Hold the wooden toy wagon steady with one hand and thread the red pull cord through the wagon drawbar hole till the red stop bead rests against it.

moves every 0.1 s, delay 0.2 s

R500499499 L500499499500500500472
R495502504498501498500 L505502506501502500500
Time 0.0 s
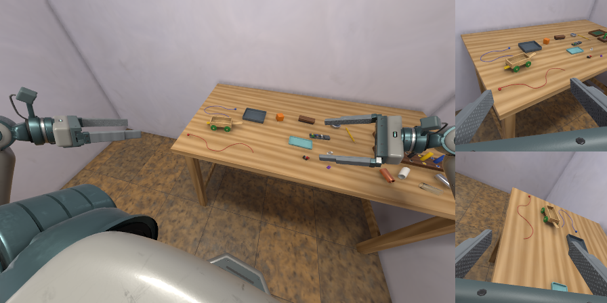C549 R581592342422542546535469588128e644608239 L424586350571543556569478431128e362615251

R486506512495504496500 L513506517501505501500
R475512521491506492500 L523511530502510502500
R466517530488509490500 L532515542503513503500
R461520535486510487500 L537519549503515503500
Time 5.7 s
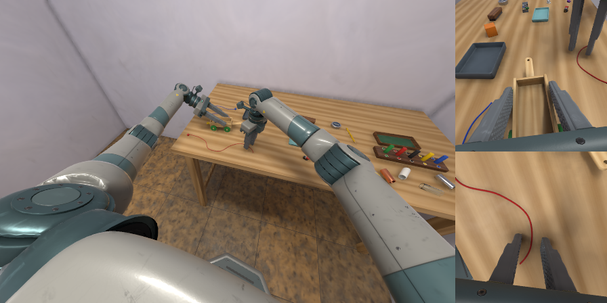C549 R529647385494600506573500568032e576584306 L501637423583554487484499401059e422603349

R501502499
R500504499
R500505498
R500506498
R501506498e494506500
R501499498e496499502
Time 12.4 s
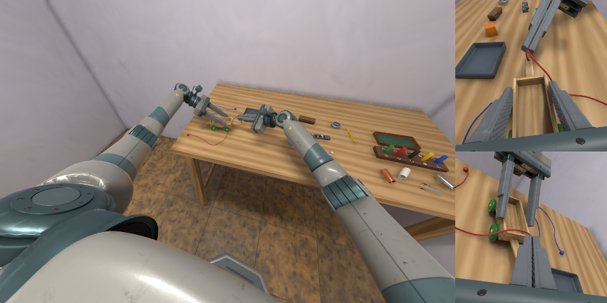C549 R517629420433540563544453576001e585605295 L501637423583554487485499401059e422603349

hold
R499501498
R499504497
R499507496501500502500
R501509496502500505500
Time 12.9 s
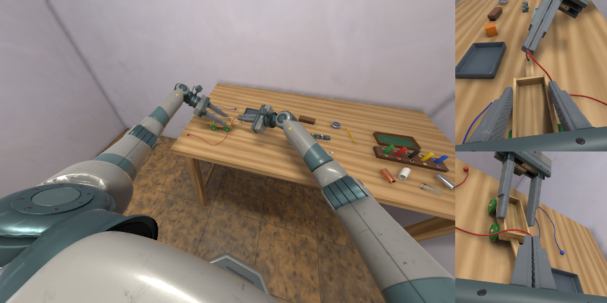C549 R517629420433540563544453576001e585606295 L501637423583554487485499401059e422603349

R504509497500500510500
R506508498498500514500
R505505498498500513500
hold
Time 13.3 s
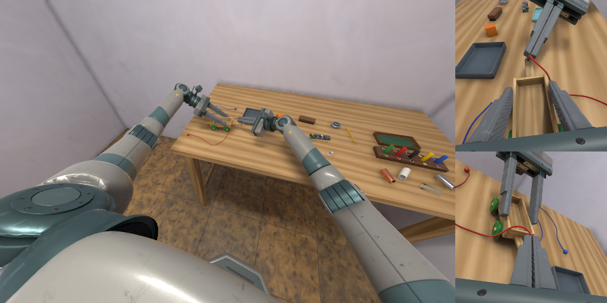C549 R518633419431535563547455576001e584609293 L501637423583554487485499401059e422603349

hold
hold
hold
hold
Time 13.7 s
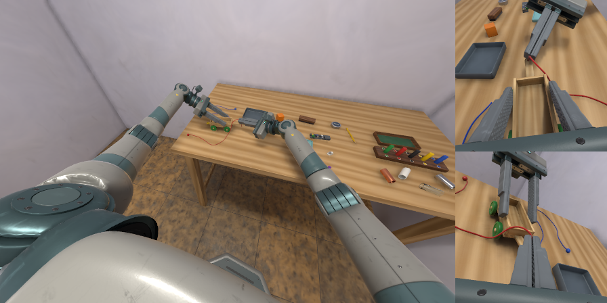C549 R519634419428529563551461577001e582611293 L501637423583554487485499401059e422603349

hold
hold
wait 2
R500498498500500500527
hold
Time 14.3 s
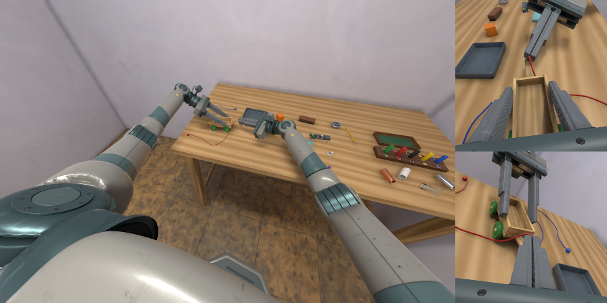C549 R519634419428529563551461577001e582611293 L501637423583554487485499401059e422603349

hold
hold
R501498498
R505500495496502500500
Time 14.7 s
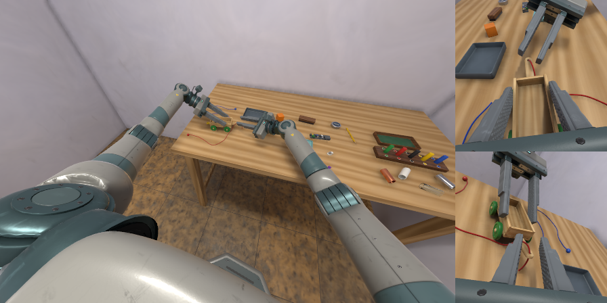C549 R518634419428529563551461577028e582611293 L501637423583554487485499401059e422603349

R509502492491505500500
R513506488485509500500
R516510486481511499500
R514516489479512500500
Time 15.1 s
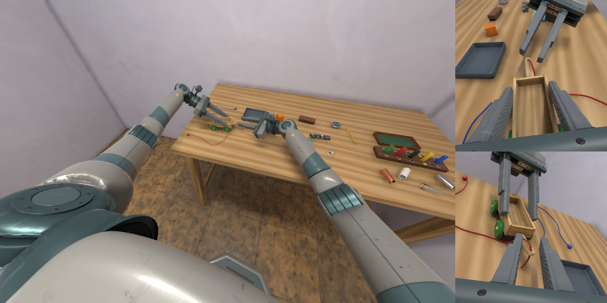C549 R520635418430533563553466577028e584611292 L501637423583554486485499401059e422603349

R509521495478513500500e502489507
R502522502478513500500
R495519508478513500500
R493512510481511499500
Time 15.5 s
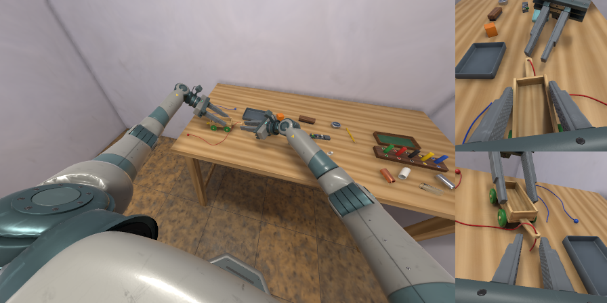C549 R524640416438548563564483575028e590609291 L501637423583554487485499401059e422603350

R492508508484509499500
R495503505490506499500
hold
hold
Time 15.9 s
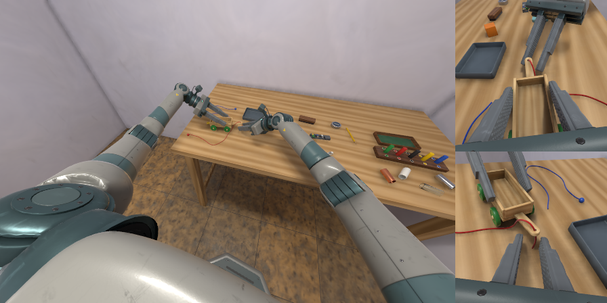C549 R522645419445560558572498569028e584603297 L501637423583554486485499401059e422603349

hold
hold
hold
R500498498500500500472
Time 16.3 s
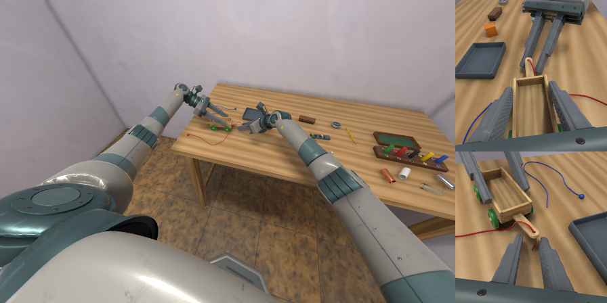C549 R521645420447562557573500568028e582601299 L501637423583554487484499401059e422603349

hold
hold
hold
R505498494
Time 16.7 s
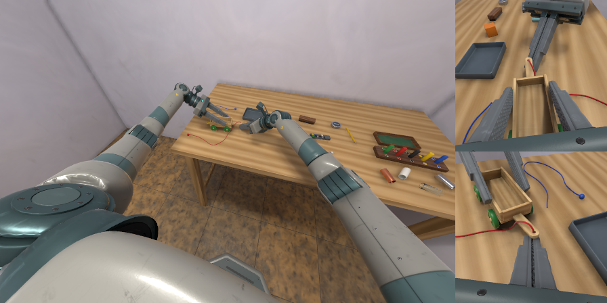C549 R521645420447562557573500568001e582600299 L501637423583554487484499401059e422603349

R514497484
R526497473
R536495462499500499500
R542495455
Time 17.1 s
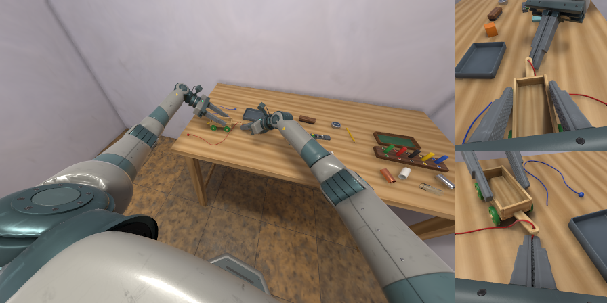C549 R523645417447562558573500568001e584601298 L501637423583554486484499401059e422603349

R545495450498499499500
R547496448498499499500
R547496448
R548497449498499499500
